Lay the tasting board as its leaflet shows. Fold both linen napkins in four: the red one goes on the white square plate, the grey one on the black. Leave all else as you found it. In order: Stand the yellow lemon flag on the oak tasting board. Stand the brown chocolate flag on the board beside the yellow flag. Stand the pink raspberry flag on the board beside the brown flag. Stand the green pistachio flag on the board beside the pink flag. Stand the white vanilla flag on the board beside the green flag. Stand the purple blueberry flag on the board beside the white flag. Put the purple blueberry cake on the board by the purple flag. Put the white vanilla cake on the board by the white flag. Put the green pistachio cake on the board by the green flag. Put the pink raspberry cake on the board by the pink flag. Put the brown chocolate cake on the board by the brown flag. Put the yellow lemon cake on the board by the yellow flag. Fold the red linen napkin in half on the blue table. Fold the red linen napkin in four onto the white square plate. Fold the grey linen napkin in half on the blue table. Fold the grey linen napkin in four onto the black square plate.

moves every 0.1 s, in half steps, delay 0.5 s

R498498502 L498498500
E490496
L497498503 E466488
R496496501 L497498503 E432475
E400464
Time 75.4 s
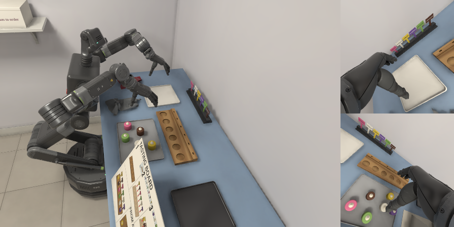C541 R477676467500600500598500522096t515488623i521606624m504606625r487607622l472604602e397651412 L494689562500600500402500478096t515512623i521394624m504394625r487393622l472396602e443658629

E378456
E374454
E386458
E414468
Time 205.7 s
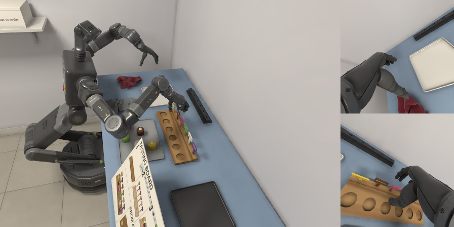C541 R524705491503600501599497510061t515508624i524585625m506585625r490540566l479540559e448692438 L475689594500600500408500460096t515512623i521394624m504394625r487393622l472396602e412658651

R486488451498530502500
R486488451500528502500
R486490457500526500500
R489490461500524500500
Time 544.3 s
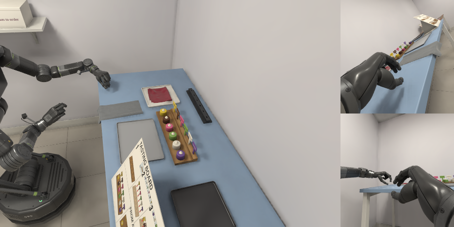C541 R345732514534524591559419500021t515529624i523564625m506565625r490540566l479539559e339713403 L400727571550577460441564548020t515471624i523435625m506436625r490460566l479461559e296712578

hold
hold
E492500
E469500
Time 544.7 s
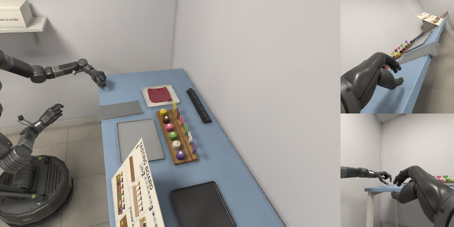C541 R342732513530524592559419502021t515529624i523564625m506565625r490540566l479539559e340713401 L395728573551577461439564546020t515471624i523435625m506436625r490460566l479461559e288712574

E441500
E424500
E429500
E453500
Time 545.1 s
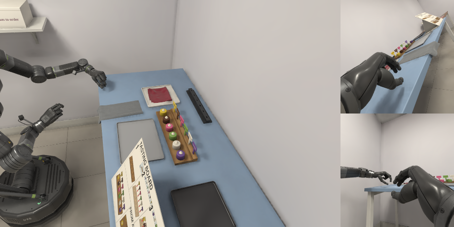C541 R342732513530524592559419502021t515529624i523564625m506565625r490540566l479539559e340713401 L395728573551577461439564546020t515471624i523435625m506436625r490460566l479461559e288712574

hold
hold
hold
hold
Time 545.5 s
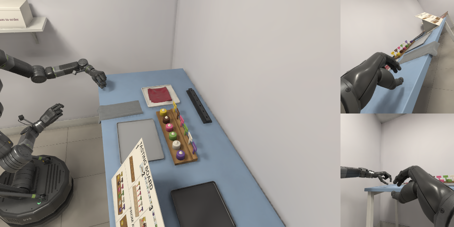C541 R342732513530524592559419502021t515529624i523564625m506565625r490540566l479539559e340713401 L395728573551577461439564546020t515471624i523435625m506436625r490460566l479461559e288712574

hold
hold
hold
R502498501498502499500
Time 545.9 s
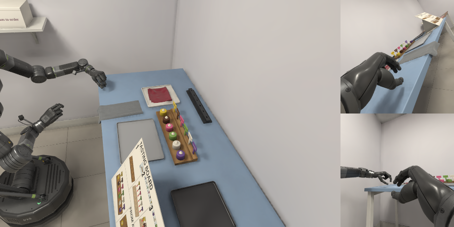C541 R342732513530524592559419502021t515529624i523564625m506565625r490540566l479539559e340713401 L395728573551577461439564546020t515471624i523435625m506436625r490460566l479461559e288712574

R508498502496506501500
R513496504492512500500e487510500
R522498504487516500500e482514499
R528498504483520501500e476518497
R532500503476524503500e473520498
R535502500472526504500e467524498
R539504497469524507500e463526497
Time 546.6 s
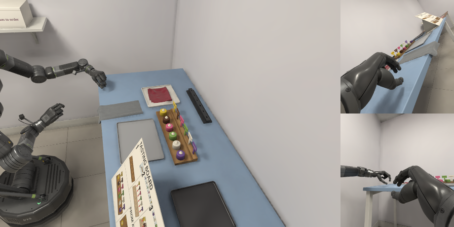C541 R344732513533526591559419502021t515529624i523564625m506565625r490540566l479539559e340714401 L395728573551577461439564546020t515471624i523435625m506436625r490460566l479461559e288712574

R540506493466522509500e459526496
R537506488464518510500e455524497
R533508481464514510500e452524494
R533508474464510510500e448524493
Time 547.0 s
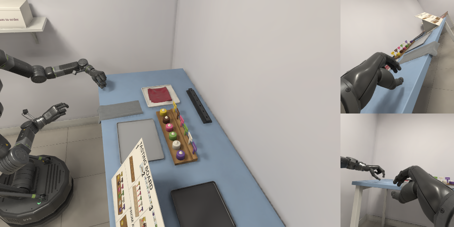C541 R350733514545539580561421504021t515529624i523564625m506565625r490540566l479539559e336717401 L395728573551577461439564546020t515471624i523435625m506436625r490460566l479461559e288712574

R530508471464504510500e448522493
R527506466466500509500e450518493
R521504465470498508500e450516491
R519502464475496507500e452516492
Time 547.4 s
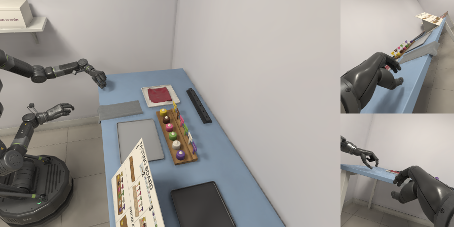C541 R358735512552560561567427514021t515529624i523564625m506565625r490540566l479539559e328722401 L395728573551577461439564546020t515471624i523435625m506436625r490460566l479461559e288712574

R517500463478494504500e456512493
R515500463481492501500e459510492
R512496466485492500500e464506493
R511498472487494500500e470506495
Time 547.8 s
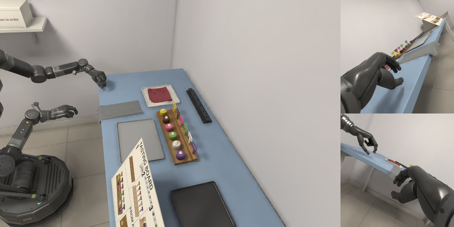C541 R364738505548577542573438529021t515529624i523564625m506565625r490540566l479539559e317726399 L395728573551577461439564546020t515471624i523435625m506436625r490460566l479461559e288712574

R509496478492496500500e478504498
R505498485494498498500e484502499
R503498490e492502500
Re496500501
